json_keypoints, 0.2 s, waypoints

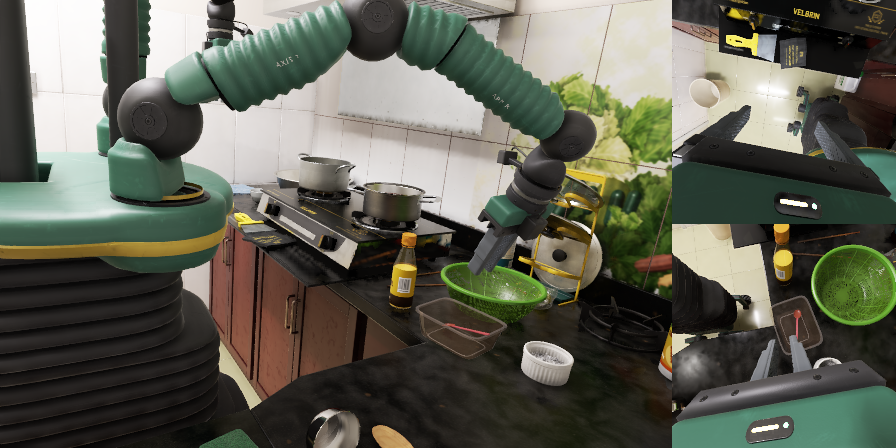R 571 -340 193, 3 44 -90, 100 6 7, 22. L 299 406 426, 0 0 -100, 0 -100 0, 110. Base. Camera -38 -872 450, 48 84 -26, 88 -48 9
{"right": {"points": [567.3, -392.1, 301.3, 550.4, -341.0, 192.1, 591.8, -338.4, 194.8]}, "left": {"points": [299.5, 406.0, 545.9, 299.4, 340.9, 425.9, 299.4, 470.9, 425.8]}, "base": [0.0, 0.0, 0.000]}

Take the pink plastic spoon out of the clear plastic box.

{"right": {"points": [580.9, -398.1, 227.9, 573.4, -336.7, 123.1, 613.5, -344.3, 123.7]}, "left": {"points": [299.3, 405.9, 545.9, 299.2, 340.9, 425.9, 299.2, 470.9, 425.9]}, "base": [0.0, -0.2, 0.001]}
